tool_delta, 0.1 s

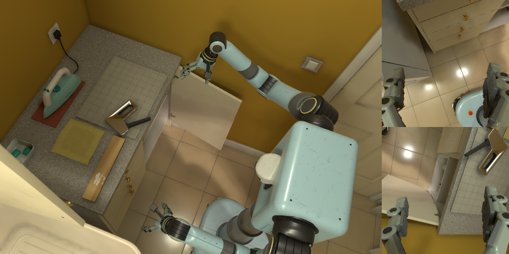R 117 1163 841, -32 94 -11, -95 -32 2, 98. L -39 1395 273, -44 82 35, 68 5 73, 104. Camera 2403, 8 89 46, 100 -9 0

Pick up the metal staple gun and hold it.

R513540504494499525460 L500500500500500500500
